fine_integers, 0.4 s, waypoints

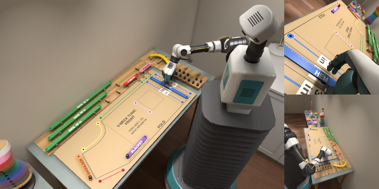R 338 -316 54, 1 2 -100, 45 89 3, 32, tips 15 24 125, 23 70 125, 7 70 125, -10 40 64, -21 39 59. Base. Camera 338 890 1248, 10 -66 -75, -99 -16 0
33816,-31631,5363,7281,30479,422,3150,1519,2374,12468,2337,7021,12544,693,7027,12484,-968,4014,6402,-2140,3926,5874,0,0,0

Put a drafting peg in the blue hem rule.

32623,-44854,5634,351,31413,472,3137,1486,2321,12469,2331,7001,12540,690,7032,12481,-969,4015,6572,-2128,3956,5846,-3,-2,0
